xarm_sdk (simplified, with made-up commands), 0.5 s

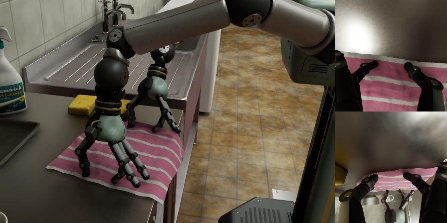R 558 344 22, 12 59 -80, -98 19 -1, 53, tips 0 -37 144, 23 98 133, 0 33 146, -23 98 133. L 610 599 23, 5 30 -95, 99 -17 0, 55, tips 0 37 145, 23 -98 133, 0 -35 146, -23 -103 129. Camera 381 1247 529, 11 -89 -45, -99 -14 4
right.set_servo_cartesian([558.3, 344.1, 21.6, -179.5, 37.2, -100.6])
right.set_gripper_position(356)
right.move_thumb(0.0, -37.0, 144.5)
right.move_index(23.0, 98.4, 132.9)
right.move_middle(0.0, 33.5, 145.9)
right.move_ring(-23.0, 98.2, 133.0)
left.set_servo_cartesian([609.5, 599.3, 22.5, 179.8, -17.5, 80.2])
left.set_gripper_position(371)
left.move_thumb(0.0, 37.5, 144.5)
left.move_index(23.0, -98.5, 132.8)
left.move_middle(0.0, -35.3, 145.7)
left.move_ring(-23.0, -103.1, 128.6)

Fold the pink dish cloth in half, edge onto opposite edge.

right.set_servo_cartesian([559.0, 346.0, 16.5, -179.5, 36.9, -100.6])
right.set_gripper_position(401)
right.move_thumb(0.0, -37.9, 144.6)
right.move_index(23.0, 103.4, 128.1)
right.move_middle(0.0, 39.1, 146.9)
right.move_ring(-23.0, 103.0, 128.2)
left.set_servo_cartesian([608.7, 600.4, 16.3, 180.2, -17.3, 80.1])
left.set_gripper_position(386)
left.move_thumb(0.0, 37.6, 144.8)
left.move_index(23.0, -102.2, 129.1)
left.move_middle(0.0, -36.6, 147.8)
left.move_ring(-23.0, -103.4, 129.1)
